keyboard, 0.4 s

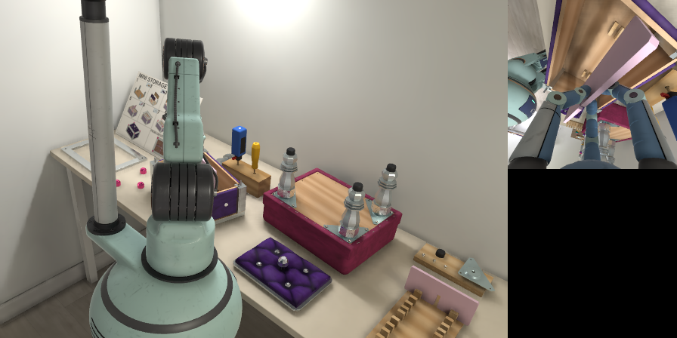R -165 705 1293, 18 94 -30, 83 2 55, 16, tips 0 -11 148, 17 8 147, -16 8 147. Base. Camera 903, 3 51 86, 100 -6 0

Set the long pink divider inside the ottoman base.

> f4 w1 x15
